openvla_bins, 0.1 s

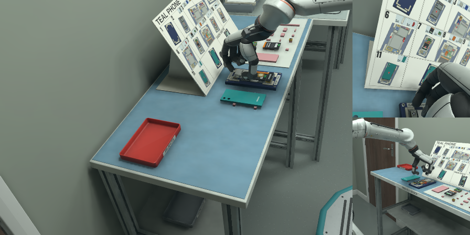R 205 -141 1194, 5 83 56, -56 -44 70, 26, tips 23 34 155, 23 99 157, 9 62 106, -14 57 94, -30 55 85. Base. Camera 710, -15 -77 -63

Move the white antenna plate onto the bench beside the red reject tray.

130 125 131 126 118 119 48 128 128 128 128 128 128 128 128 128 128 128 128 128 128 128 128 128 128
